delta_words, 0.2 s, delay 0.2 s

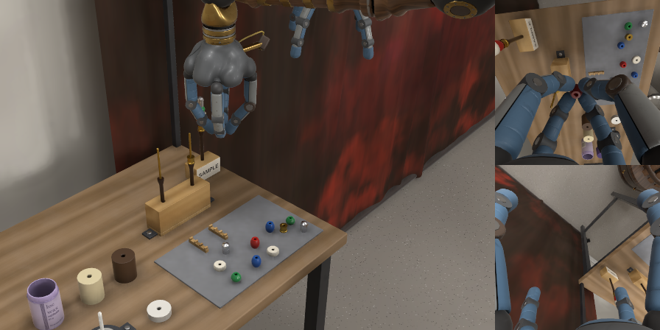R 186 574 1403, 0 100 0, -73 0 -68, 195, tips 0 -110 179, 109 0 179, 0 109 179, -109 0 179. L -49 647 1129, 0 100 0, 100 0 -7, 13, tips 0 16 179, 19 0 179, 0 -18 179, -15 0 179. Camera 852, 0 55 84, 100 0 0

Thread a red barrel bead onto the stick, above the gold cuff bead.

R right 0 tipaway 0 L left 56 up 34 away 4 tipaway 0 close 13t500495498i492500496m501507497r505500498
